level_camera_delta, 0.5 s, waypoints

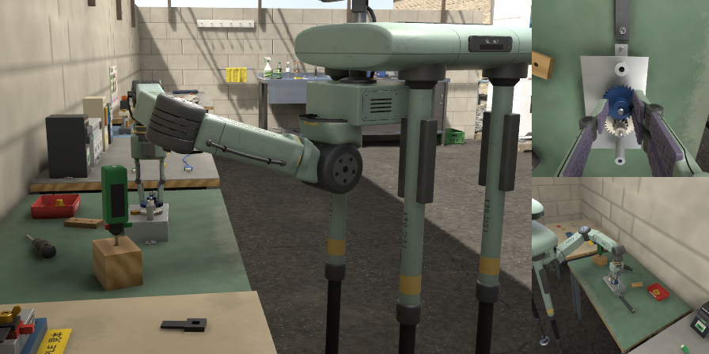R -285 351 1464, 0 100 0, 99 0 15, 33. Base. Camera 444, 0 21 98, 100 0 0

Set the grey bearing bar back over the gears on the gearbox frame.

R493473552500500500509 B500500500
